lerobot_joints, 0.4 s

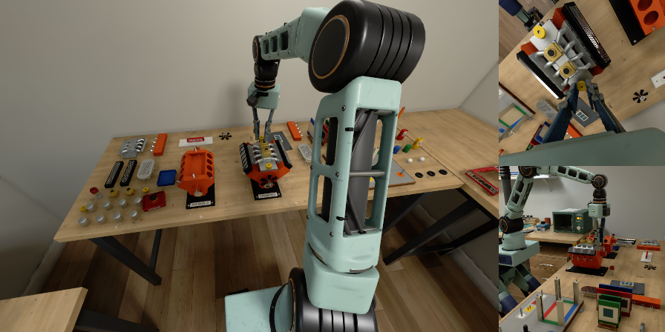R joints 16 30 22 80 -11 73 -151, 571 -11 972, -1 0 -100, 38 92 0, 19. Torso joints 254. Base. Camera 0 123 1393, 70 -11 -71, -15 -99 0
{"j1.pos": 16.0, "j2.pos": 29.6, "j3.pos": 21.7, "j4.pos": 80.2, "j5.pos": -10.7, "j6.pos": 72.8, "j7.pos": -151.2, "grip.pos": 14, "t1.pos": 254.3, "forward.pos": 0.0, "left.pos": 0.0, "turn_left.pos": 0.0}

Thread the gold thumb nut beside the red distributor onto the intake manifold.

{"j1.pos": 16.0, "j2.pos": 29.8, "j3.pos": 21.6, "j4.pos": 80.8, "j5.pos": -10.8, "j6.pos": 71.9, "j7.pos": -151.0, "grip.pos": 8, "t1.pos": 254.3, "forward.pos": 0.0, "left.pos": 0.1, "turn_left.pos": 0.0}
